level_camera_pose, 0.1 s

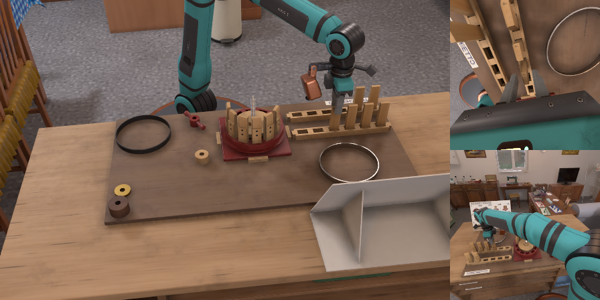R 301 925 1229, 0 100 0, 9 0 -100, 30. Camera 1049, -3 66 75, 100 4 0
R575731557500600500509500400030

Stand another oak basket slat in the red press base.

R575736557
